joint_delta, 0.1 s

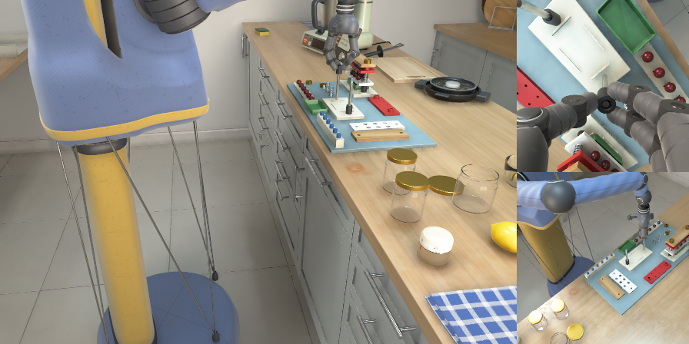R joints 114 14 -115 102 -67 18 57, 733 41 1084, 1 0 -100, -50 87 -1, 8, tips 0 -16 176, 15 14 178, -15 16 178. Torso joints 775. Base. Camera -199 -1279 1518, 37 80 -48, 91 -42 0

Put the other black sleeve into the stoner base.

R474495484497519471502492t500508497i500494498m500493497 B500500500
